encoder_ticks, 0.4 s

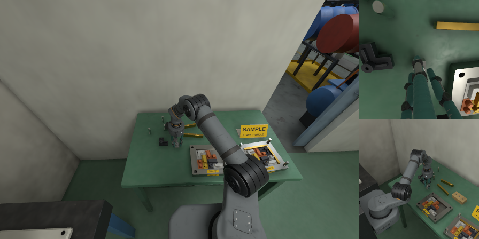R joints 19 -48 67 75 -11 44 -20, 601 161 858, 0 0 -100, 61 -80 0, 37. Torso joints 861. Base. Camera 20 165 1697, 70 -3 -72, -4 -100 0
2268,1504,2814,2904,1918,2547,1818,37,861,0,0,2048

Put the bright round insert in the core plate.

2269,1503,2816,2904,1919,2544,1819,10,861,0,0,2048
